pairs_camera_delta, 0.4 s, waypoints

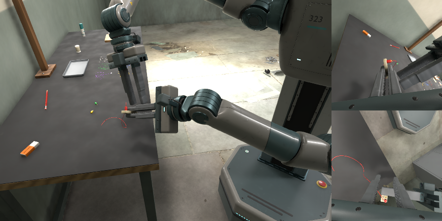R -91 -33 729, 23 95 23, 80 -5 -59, 38. L -109 7 701, -80 6 60, 1 -99 11, 8. Camera 544, -4 -80 -60

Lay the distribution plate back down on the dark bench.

R: position x=-1 y=+23 z=-3 rotation rx=-4.4 ry=+1.4 rz=+7.7 | L: position x=-1 y=-4 z=+4 rotation rx=+15.4 ry=-0.1 rz=-6.0 grip=-8
